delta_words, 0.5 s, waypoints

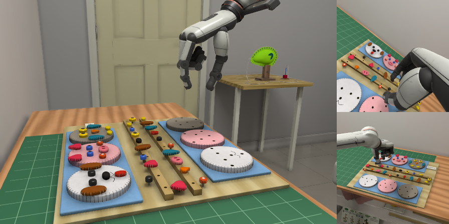R 82 121 740, -9 100 -3, -94 -9 -33, 24, tips 22 34 176, 22 98 178, 9 62 106, -14 57 94, -30 56 85. Base. Camera 321, 0 26 96, 100 -1 0

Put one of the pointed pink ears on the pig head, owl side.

R left 4 down 9 near 15 cw 5 close 3t500505500i500497499m500500499r500500499l500500499 B500500500
